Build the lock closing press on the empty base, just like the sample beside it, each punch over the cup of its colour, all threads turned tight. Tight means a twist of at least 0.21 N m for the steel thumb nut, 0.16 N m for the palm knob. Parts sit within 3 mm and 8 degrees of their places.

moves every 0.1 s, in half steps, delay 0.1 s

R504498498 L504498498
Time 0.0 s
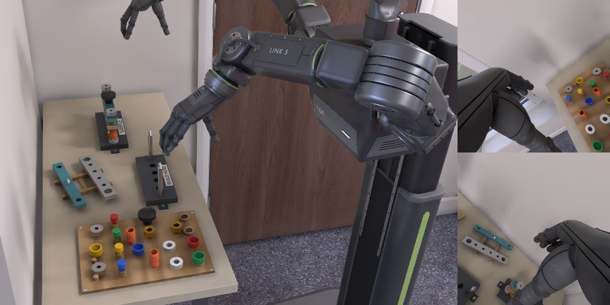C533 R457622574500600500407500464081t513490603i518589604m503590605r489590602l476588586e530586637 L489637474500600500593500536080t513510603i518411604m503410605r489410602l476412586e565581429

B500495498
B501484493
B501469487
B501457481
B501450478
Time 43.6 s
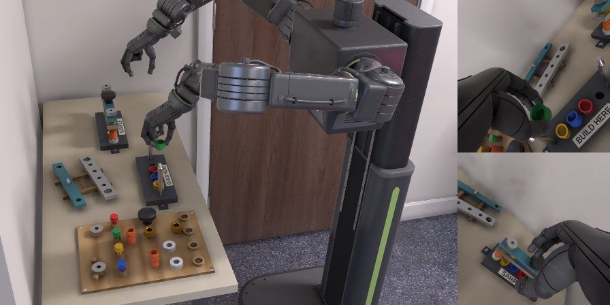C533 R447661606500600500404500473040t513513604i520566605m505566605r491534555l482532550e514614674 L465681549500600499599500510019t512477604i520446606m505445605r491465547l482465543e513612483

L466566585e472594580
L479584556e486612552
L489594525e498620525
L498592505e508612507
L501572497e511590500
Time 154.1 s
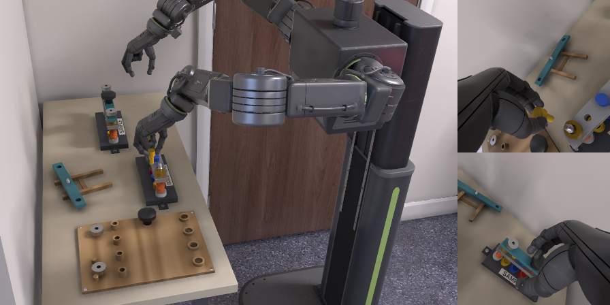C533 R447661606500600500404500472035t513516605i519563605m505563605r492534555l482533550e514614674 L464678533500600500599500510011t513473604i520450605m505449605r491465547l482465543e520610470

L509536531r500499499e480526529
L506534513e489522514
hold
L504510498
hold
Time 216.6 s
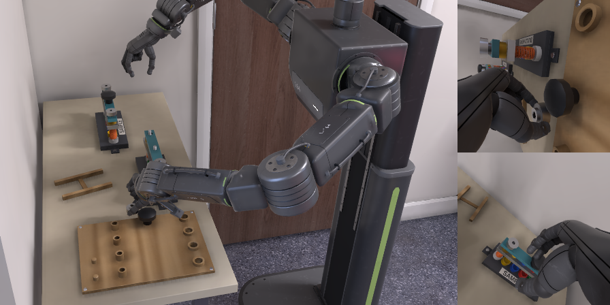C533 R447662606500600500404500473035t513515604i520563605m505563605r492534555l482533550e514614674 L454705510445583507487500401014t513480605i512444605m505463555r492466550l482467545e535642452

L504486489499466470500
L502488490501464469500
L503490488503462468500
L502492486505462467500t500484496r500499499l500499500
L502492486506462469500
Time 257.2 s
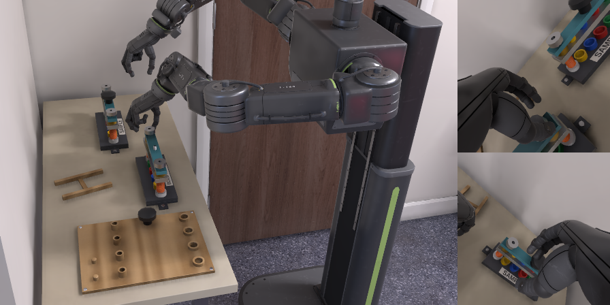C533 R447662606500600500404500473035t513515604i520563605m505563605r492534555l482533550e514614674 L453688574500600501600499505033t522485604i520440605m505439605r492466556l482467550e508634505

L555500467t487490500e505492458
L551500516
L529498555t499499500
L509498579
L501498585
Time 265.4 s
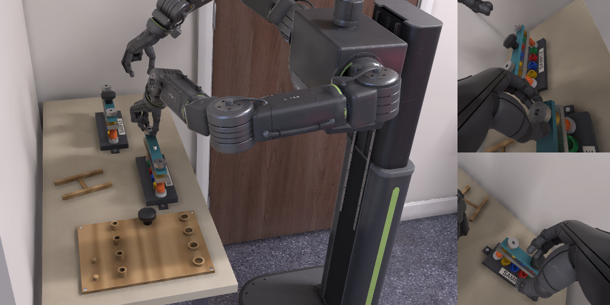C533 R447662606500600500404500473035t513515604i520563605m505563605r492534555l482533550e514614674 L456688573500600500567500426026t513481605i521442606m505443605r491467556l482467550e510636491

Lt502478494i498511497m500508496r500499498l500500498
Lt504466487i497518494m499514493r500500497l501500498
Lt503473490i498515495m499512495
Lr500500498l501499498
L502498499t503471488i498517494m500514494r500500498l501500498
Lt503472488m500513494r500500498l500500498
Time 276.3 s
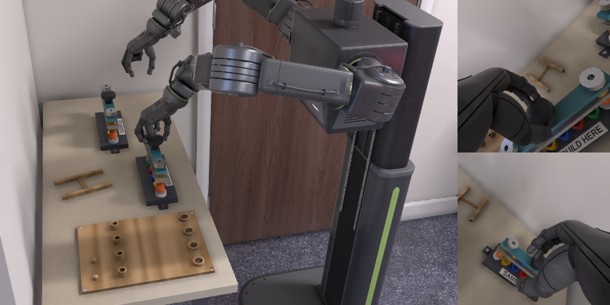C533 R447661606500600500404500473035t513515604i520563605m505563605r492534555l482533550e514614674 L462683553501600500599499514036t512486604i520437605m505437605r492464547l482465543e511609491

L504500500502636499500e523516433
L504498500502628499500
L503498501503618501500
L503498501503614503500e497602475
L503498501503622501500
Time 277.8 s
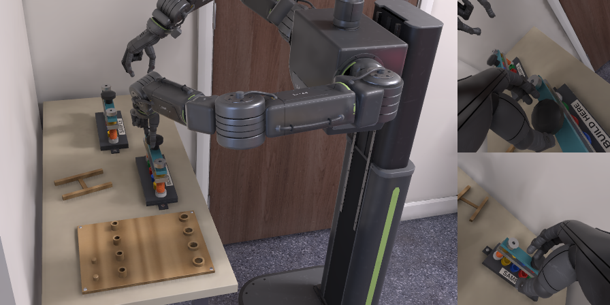C533 R447661606500600500404500473035t513515604i520563605m505563605r492534555l482533550e514614674 L459683555500600500529500404052t512496604i520431605m505431605r492465549l482466545e513627479

L522500437499464503500t501496500r500500503l500500501
L559496465499466503500r500500503l500500501e529446448
L579496511501466502500r500500502l500500501
L587498547502466499500r500500502
L572500564501466497500l501501502
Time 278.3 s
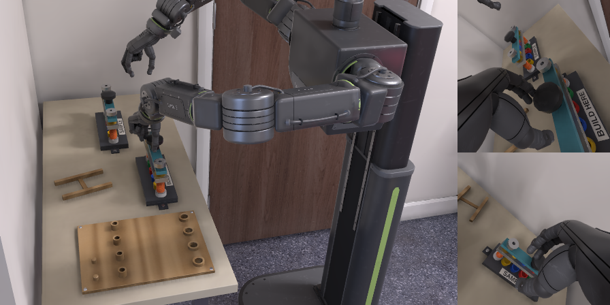C533 R447661605500600500404500473035t513515604i520563605m505563605r492534555l482533550e514614674 L461683548499600500554500416051t513491604i518424605m505431605r492466554l482466548e517619472

L526498572499466498500i501510500m501507500l501501502
L474498555500466500500i501503500m501508500
L440500512500466500500i501500500m500502500e478506545
L431502463500466500500i500499500e495504509
L436500430500464500500m500499500e505502487
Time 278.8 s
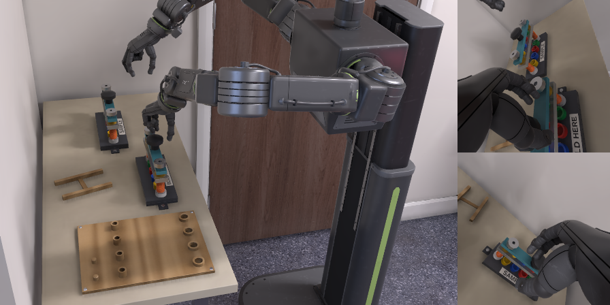C533 R447661606500600500404500473035t513515604i520563605m505563605r492534555l482533550e514614674 L464683560500600500573500432046t513490604i520432605m505432605r492466556l482467550e513613481

L461498417501464502500t494497500e513500470
L506500421501464502500t491490501e523492454
L547502453500466500500t492489500
L564498506500464500500t498497500
L558496555500464500500t500501500
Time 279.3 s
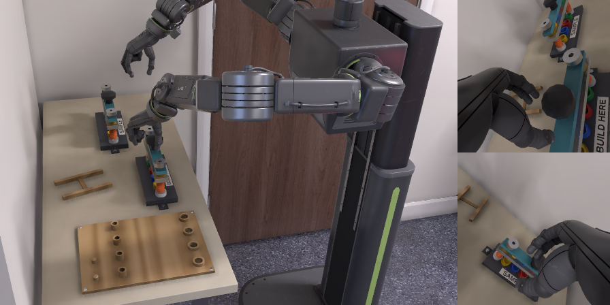C533 R447662606501600500404501473035t513515604i520563605m505563605r492534555l482533550e514614674 L459684546500600500588500453046t512490605i520431605m505431605r492466556l482467550e517612474

L544496588500464500500
L523498590500466500500
L481498570500468500500i501510500e467510587
L447500528500466500500i500503500m501508499
L446500472500466500500i500500501m500502500
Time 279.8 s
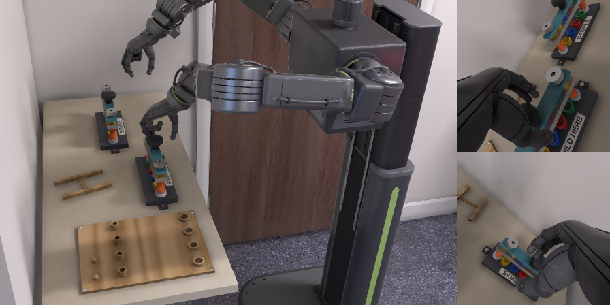C533 R447662606500600500404500473035t513515604i520563605m505563605r492534555l482533550e514614674 L466683560500600500598500478047t512490605i520431605m505429605r492466556l482467550e511613486

L468500429500464500500i500499500
L490498404501466502500i500499500m500499500
L514498408499464503500t495497500e519490450
L549498439498466501500t491490500e514486467
L568500489499466498500t495490500e501482506
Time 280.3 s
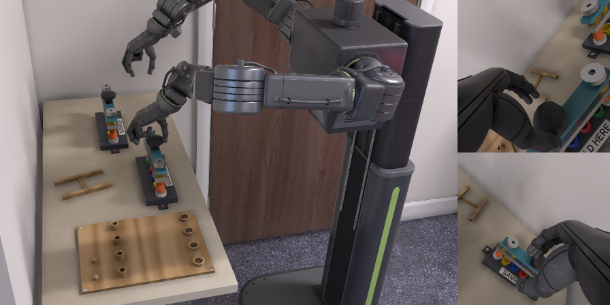C533 R447661606500600500404500473035t513515604i520563605m505563605r492534555l482533550e514614674 L459683549500600501600500504054t515498604i520431605m506431605r492466556l482467550e512614483

L549500541499468498500t500497500e483486556
L516500576498472501500t501500500e473496591
L492498594e472514598
L475498586t501501500i501507500e477534580
L454498549i501509500e485548544
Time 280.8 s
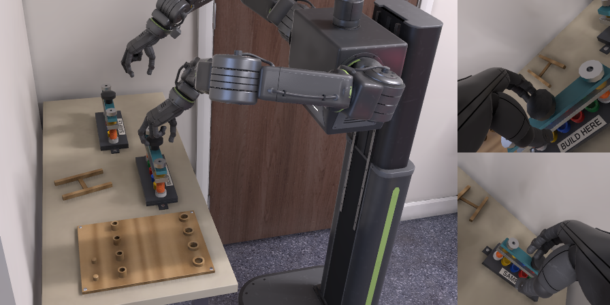C533 R447662606501600500404501473035t513515604i520563605m505563605r492534555l482533550e514614674 L465684554499600500596501526052t512490604i519424605m505425605r492466556l482467550e510612493

L445500499i500503500m500508500e494528511
L467500451i500500501m500502500e506488475
L497500420i500499500e515458451
L518498409m500499500e523456433
L535498416500500500500t493498500
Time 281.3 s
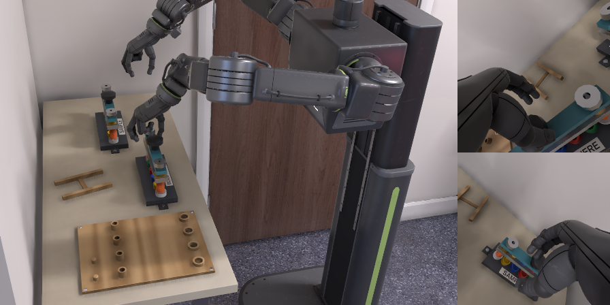C533 R447662606500600500404500473035t513515604i520563605m505563605r492534555l482533550e514614674 L458684556500600500597500526049t519493605i520431606m506432605r492466556l482467550e509614495

L556498449t491490500
L565500497t493489500
L540500546t499497500
L507498578
L486498592t502501500
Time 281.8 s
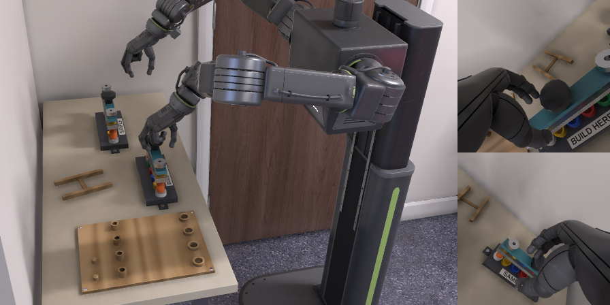C533 R447662605501600500404501473035t513515604i520563605m505563605r492534555l482533550e514614674 L467684548499600501596500526045t511489604i520431605m506431605r492466556l482467550e512610487

L475500586t501501500e478544569
L454500549i501509500m501507499e485554540
L443498499i500503500m500509499e494534507
L464498448i499500500m500502500e506486475
L495500421i500499500e515458451
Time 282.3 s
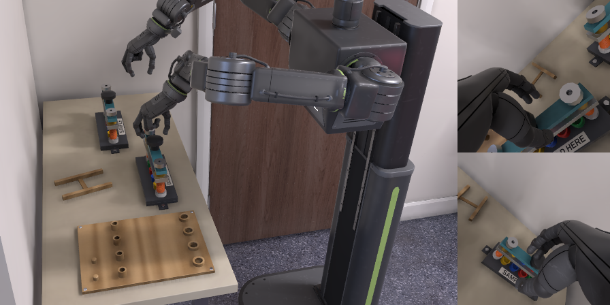C533 R447662607500600500404500473035t513515604i520563605m505563605r492534555l482533550e514614674 L459684561500600500596500526046t512490604i520432605m505431605r492466556l482467550e508617499

L520498408i500499500e522456436
L535500416
L556500449t490490500
L566500486t494489500
L553498507t499497500
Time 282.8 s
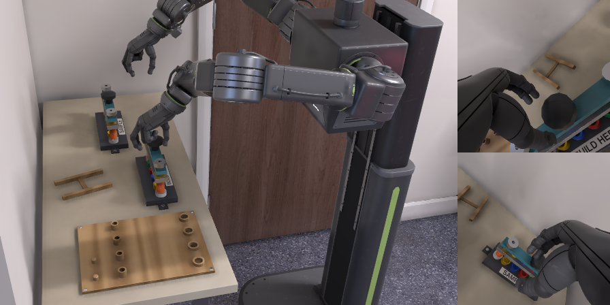C533 R447661606500600500404500473035t513515604i520563605m505563605r492534555l482533550e514614674 L462684546499600501597500526048t513492604i520431605m505431605r492466556l482467550e512610487

Lt501500500
Lt502502500
L504500498
hold
hold
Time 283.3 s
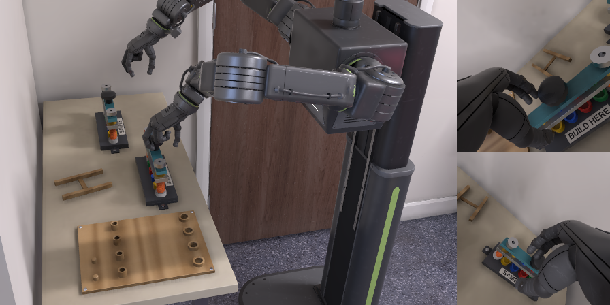C533 R447662606500600500404500473035t513515604i520563605m505563605r492534555l482533550e514614674 L469684547500600500597500526046t513490604i520431605m505431605r492466556l482467550e512609486

L493498529
L483498560e481504561
L478498587e477508585
L475498595i502505500e478526582
L459498565i502510500e482556548
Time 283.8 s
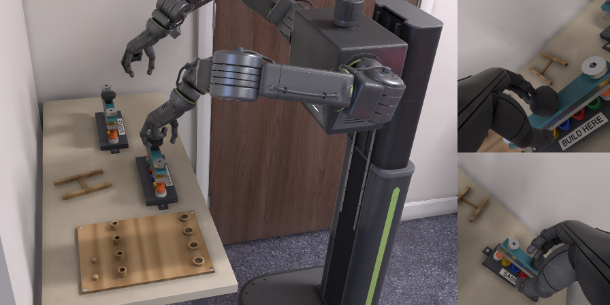C533 R447661605501600500404501473035t513515604i520563605m505563605r492534555l482533550e514614674 L466684553500600500596500527053t513491604i519423605m505427606r492466556l482467550e510610493

L445498518m501509499e490560511
L456500461i500501500e500530471
L486502425i500499500m500501500e512484449
L514500408m500499500e520464432
L530498410e525466428
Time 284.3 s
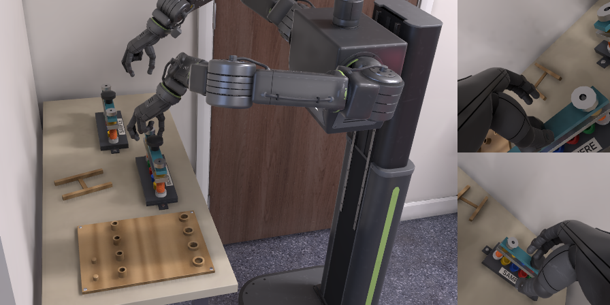C533 R447661606500600500404500473035t513515604i520563605m505563605r492534555l482533550e514614674 L457684557500600500597500526047t516492604i520432605m506432605r492466556l482467550e509616495

L549498439t491492500
L565500479t491488500e510500469
L550500533t497495500
L518500569t500499500
L489498588t502501500
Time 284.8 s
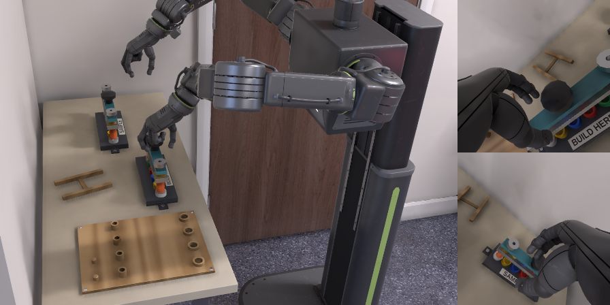C533 R447662605501600500404501473035t513515604i520563605m505563605r492534555l482533550e514614674 L467684547499600501597500526045t511489604i520431605m506431605r492466556l482467550e512613485

L478500593e477530580
L461498564i501510501e484550551
L444498516i500504501m501509500
L457500462i500501500m500504500e503510481
L486500425i500499500m500501500e513466455
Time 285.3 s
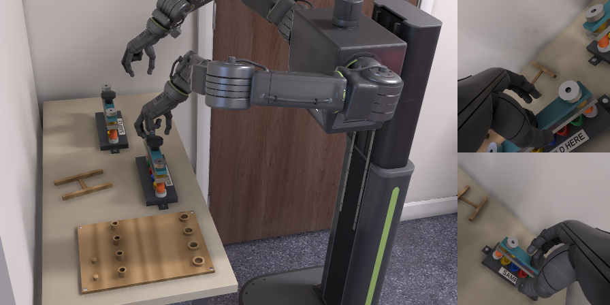C533 R447662607500600500404500473035t513515604i520563605m505563605r492534555l482533550e514614674 L460684562500600500597500526046t513490604i520432605m506431605r492466556l482467550e508619498

L514500408m500499500e521448438
L528498411t497499500e524456432
L549498439
L563500480t491488500
L547500532t497496500e493512514
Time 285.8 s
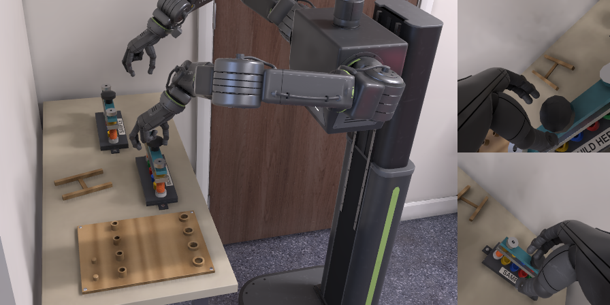C533 R447661606500600500404500473035t513515604i520563605m505563605r492534555l482533550e514614674 L462684546499600500597500526050t514494604i520431605m506431605r492466556l482467550e512612486

L516500570t500499500e481516555
L490498590t502501500e476522574
L480500592i501505500e478530578
L460498562i501509500e484552551
L443498515m500509500
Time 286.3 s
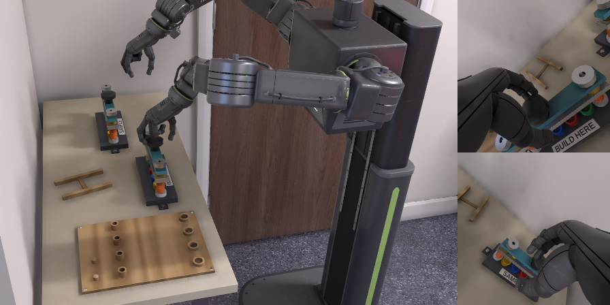C533 R447662606501600500404501473035t513515604i520563605m505563605r492534555l482533550e514614674 L464684558500600500596500527052t512490604i520428605m505423605r492466556l482467550e509615495

L457498462i500501500m500504500e503510481
L487500427i500499500m500501500e513468455
L515500410e521448438
L527498409m500499500e524456432
L548498437t491492500
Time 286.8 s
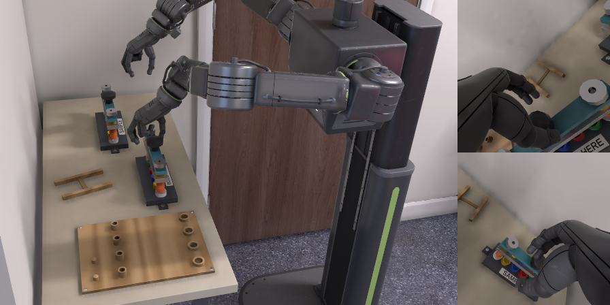C533 R447662606500600500404500473035t513515604i520563605m505563605r492534555l482533550e514614674 L459684553500600501597500526053t521498604i520431605m505431605r492466556l482467550e510615492

L565500478t490488500
L550500533t497495500e493512514
L516498570t500499500e481516555
L490498590t501501500
L477498596i502503500e477532580
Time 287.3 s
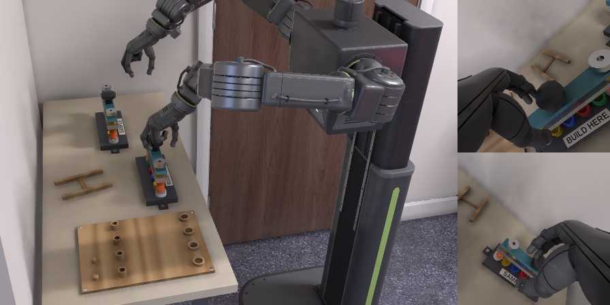C533 R447661605501600500404500473035t513515604i520563605m505563605r492534555l482533550e514614674 L467684549499600500596501527047t511489604i517428605m505431605r492466556l482467550e511613488

L458498567t501501500i502509500e484550551
L442498522i501506500m502509499e491550519
L456500465i500501500e503510481
L488500424m500501500e513466455
L515500406e521446438
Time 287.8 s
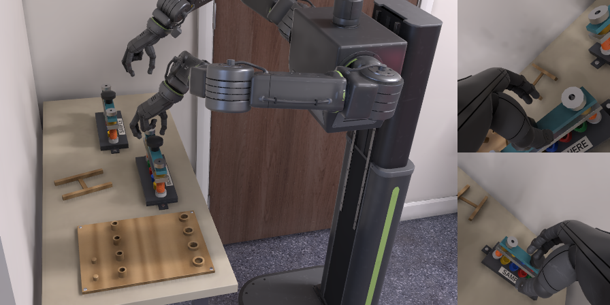C533 R447662607500600500404500473035t513515604i520563605m505563605r492534555l482533550e514614674 L458684560500600500596500526046t513490604i520432605m505431605r492466556l482467550e508620497

L529498408i500499500e524456432
L551498438e520472447
L564498476t486489501e512474477
L543500522t494494500e496484521
L505500550t499499500e485496550
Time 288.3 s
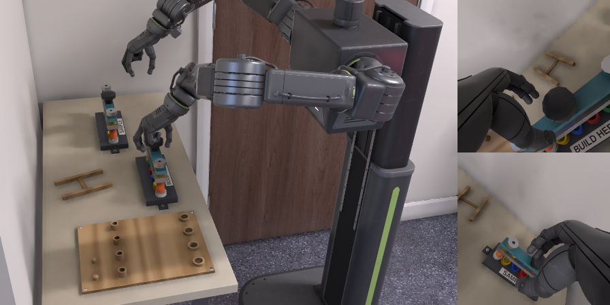C533 R447661606500600500404500473035t513515604i520563605m505563605r492534555l482533550e514614674 L465684546499600501596500526048t513491604i520431605m505431605r492466556l482467550e512611485

L476498550
L472498535
L482498514i501504500
hold
Li500501500
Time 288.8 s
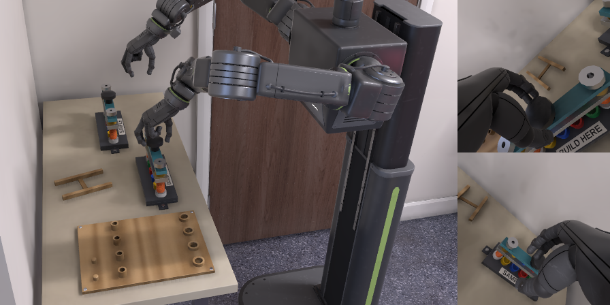C533 R447662606501600500404500473035t513515604i520563605m505563605r492534555l482533550e514614674 L463684554500600500596500526047t512490604i520431605m505431605r492466556l482467550e510611493

Lt501497500i500503500m500503500
Lt501495500i500505500m500505500
Li500505500m500505500
Lt500501500i500505500m500505500
Lt500494499i500503500m500503499
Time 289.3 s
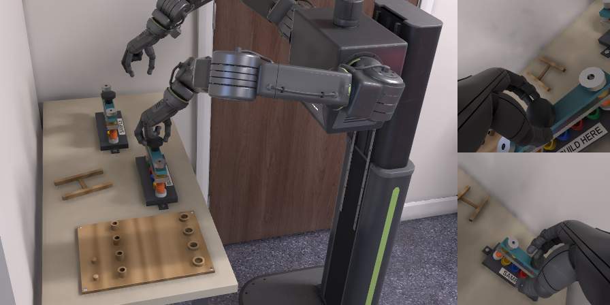C533 R447662606501600500404500473035t513515604i520563605m505563605r492534555l482533550e514614674 L462684553500600500597500526040t512489604i520436605m505435606r492466556l482467550e510611493

Lt502479496i499508499m500509497r500500498l500499499
Lt503466490i498514497m499514495l500500498
Lt503464488i498517496m499516494r500500497
Lt503464488i498519495m500518494l501500498
Lt503465488m500518494r500500498l501499498
Lr500500498
Lr500500498l500500498
hold
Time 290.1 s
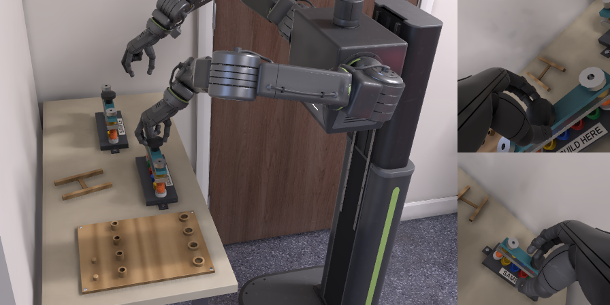C533 R447662606500600500404500473035t513515604i520563605m505563605r492534555l482533550e514614674 L462684553500600500597500526036t513486604i520437605m504437605r492466551l483466546e510611493

Lt503464487r500500498l500500498
hold
L502498499500508500500
L502498499500516500500r500499498l500499499
L502498499500522500500
L504498498500524500500
L504498498500524500500
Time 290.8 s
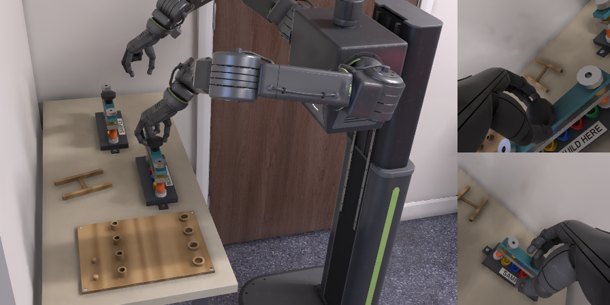C533 R447662606500600500404500473035t513515604i520563605m505563605r492534555l482533550e514614674 L462684554500600500598500519036t514486604i519437605m504437605r492465548l482466543e510611492

L502498499500524500500t499464487r499499499l500499499
L503498501501524502500
L503498501501522502500
L503498501501518502500
L503498501500514500500t497464487m501516495r500499500
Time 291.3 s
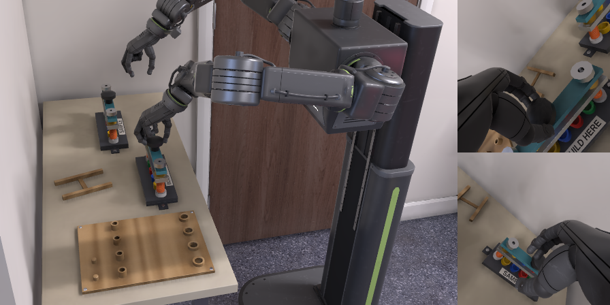C533 R447662606500600500404500473035t513515604i520563605m505563605r492534555l482533550e514614674 L462684553500600500600500503036t516486604i519436605m504438605r491464547l482465542e511611488

L503498501500512500500
L503498501500510500500
L503498501500510500500t496464487
L502498499500500500500
Lt495464487
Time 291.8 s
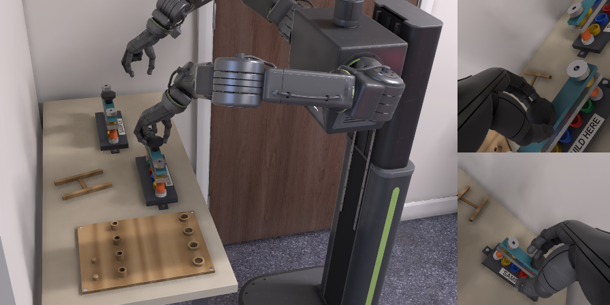C533 R447662606500600500404500473035t513515604i520563605m505563605r492534555l482533550e514614674 L462684553500600500600500495036t516486604i519436605m503438605r491464547l482465542e512611486

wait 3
Lt497466488i499518496
Lt496483497i500509499m501508498
Lt499500500i500499500m500500501
Lt500501500m500499500
Lt500501500i500498500m500498500
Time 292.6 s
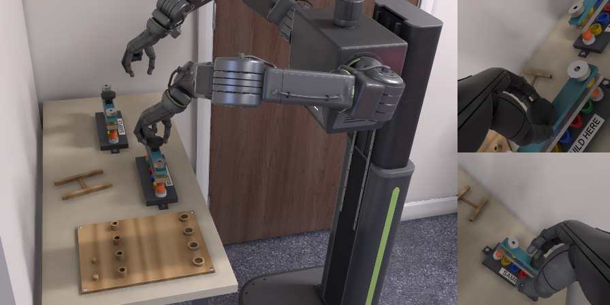C533 R447662606500600500404500473035t513515604i520563605m505563605r492534555l482533550e514614674 L462684553500600500600500497038t515487605i519436605m503437606r491464547l482465542e512611487

Lt500501500i500498500m500498500
Lt500502500i500497500m500497500
Lt499506499i500494500m501494499r500500502l500501501
Lt498504500i501496500m501496500r500502505l500502504
Lt498501500i501499500r500501503l500501503
Lm501499500r500501505l501501505
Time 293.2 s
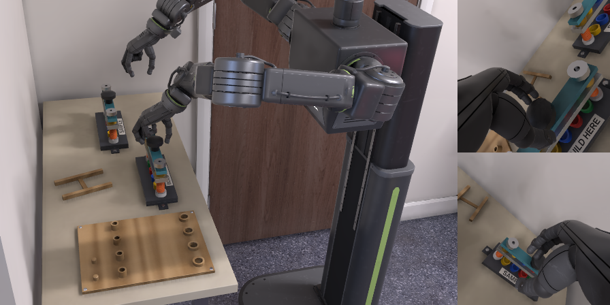C533 R447662606500600500404500473035t513515604i520563605m505563605r492534555l482533550e514614674 L462684553500600500600500496050t514493604i519429605m504430605r491464549l482466544e512611487

L504500498500488500500r500501504
L504500498501470502500m501501500l501501503
L504500498501464502500t500495500i500505500m500505500r500501502l500500502
Lm500505500
L502498499t500495500i500505500m500505500l500500501
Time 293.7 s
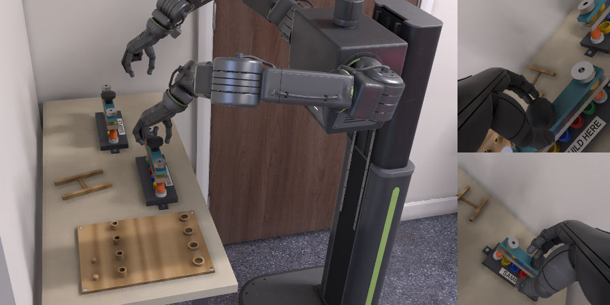C533 R447662606500600500404500473035t513515604i520563605m505563605r492534555l482533550e514614674 L462684553500600500600500509047t513491605i520431605m505431606r491466555l482467549e511612489

Lt500496500i500505500m500505500
Lt500501500i500505500m500503500
Lt500491499m500504499l500500499
Lt501475494i499511498m500511496r500500498l500500498
Lt503461486i498517495m500517493l501500498
Lt504461486i498519495m499518493r500500497l501500498
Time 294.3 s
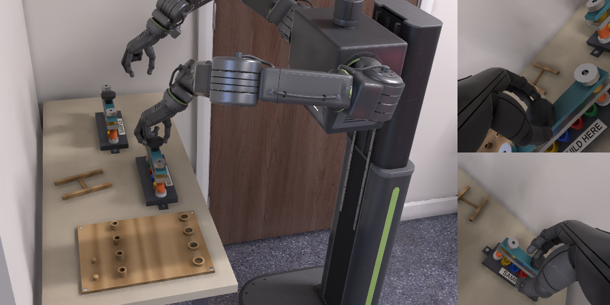C533 R447662606500600500404500473035t513515604i520563605m505563605r492534555l482533550e514614674 L462684553500600500599500513037t513486604i520437606m505437605r492467554l482467549e511612490

Lt504460485i498521494m499520493l501499498
Lr500500498
Li497521494r500500498l500500498
Lr500500498l500500498
hold
Lt504460484r500500498l500500498
hold
L503498497
Lt503460484r500499499l500499499
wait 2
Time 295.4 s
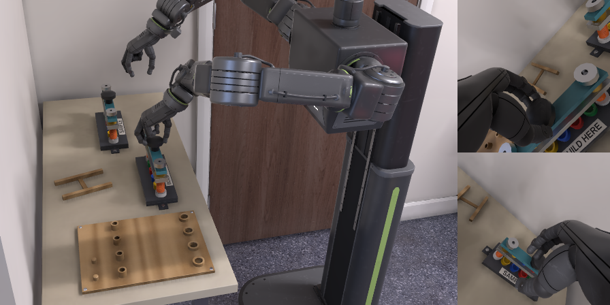C533 R447662606500600500404500473035t513515604i520563605m505563605r492534555l482533550e514614674 L462684553500600500599500513036t513486605i520437605m504437605r492466548l482466543e511612489

hold
L503498497500508500500r500499499l500499499
L503498497500514500500
L503498497500520500500
L503498497500522500500e505494487
L503498497500524500500t501460484m501519493r499499500
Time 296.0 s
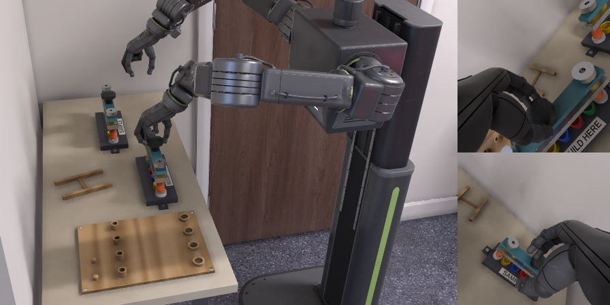C533 R447662606500600500404500473035t513515604i520563605m505563605r492534555l482533550e514614674 L462684553500600500600500506036t515486605i519437605m504438605r492465547l482465542e511612488

L502498499500524500500
L502498499500520500500t498460484i499522494
L503498501501514502500
L504498498501510502500t495460484
L503498501501510502500
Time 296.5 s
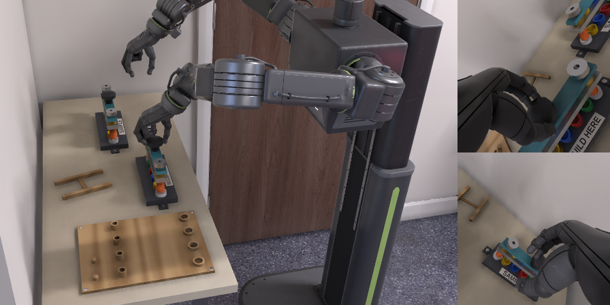C533 R447662606500600500404500473035t513515604i520563605m505563605r492534555l482533550e514614674 L462684553500600500600500492036t518486605i520437605m504438605r491464547l481465542e512612485

L503498501500510500500
L502498499500498500500t494460484
hold
hold
hold
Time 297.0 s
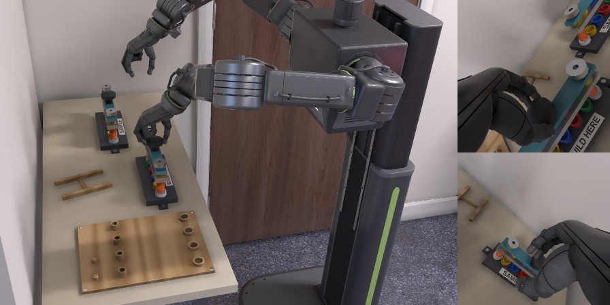C533 R447662606500600500404500473035t513515604i520563605m505563605r492534555l482533550e514614674 L462684553500600500600500492036t516486605i520437605m504438605r491464547l481465542e512612485

Lt494460484i498521494
Lt497469490i498516496m500514495
L504498498t497489498i499506499m500505499
L504496498t500501500i500499500m500499500
Lt500501500
L504494498t500501500i500499500m500498500
L504484498t500501500i500498500m500498500
L503468497t499505500i500495500m500495500r500501501l500501501
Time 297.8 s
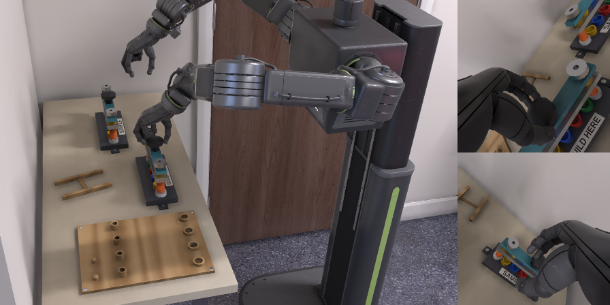C533 R447662606501600500404500473035t513515604i520563605m505563605r492534555l482533550e514614674 L462684553500600500600500492041t517489605i520435605m504436606r491464547l481465542e512612485

L509440485t498508500i500490500m501490500r500501504l501502502
L518418466t497508500i500490500m501490500r500501503l500501503e528448464
L530408440i500495500r500501506l501501505e545440438
L542414418t498502500e559442421
L550426401t499500500l500500503e571454409
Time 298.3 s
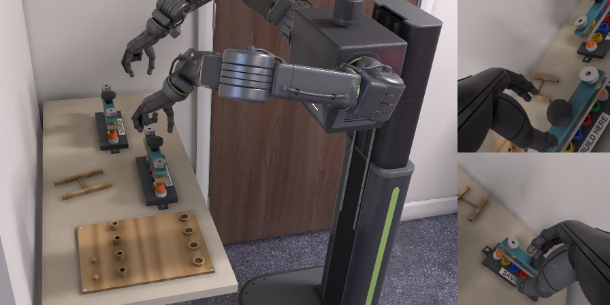C533 R447662606501600500404500473035t513515604i520563605m505563605r492534555l482533550e514613674 L464672548500600500600501492060t514497605i520424606m505425606r491466551l482466546e516604479

L552440396r500500502e576468407
L550460401l500500501e575482414
L542478413
L531496438
L520508461l501500501
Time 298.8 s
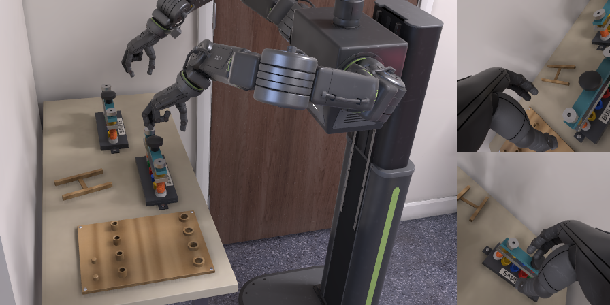C533 R447662606500600500404500473035t513515604i520563605m505563605r492534555l482533550e514614674 L474660528499600501600501492061t513497605i520424606m505424606r491466555l482467549e532597460

L512510482
hold
hold
hold
L504498498
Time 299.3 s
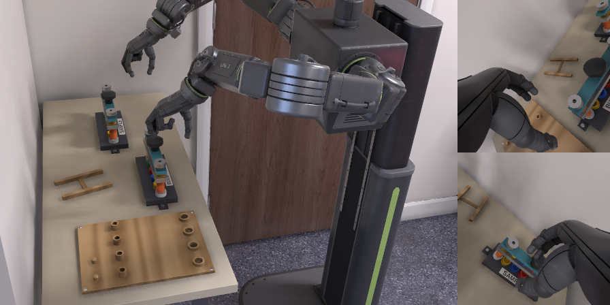C533 R447662606501600500404500473035t513515604i520563605m505563605r492534555l482533550e514614674 L476661523500600500600500492061t513497605i520424606m505424606r491466556l482467550e535599456

hold
hold
hold
hold
hold
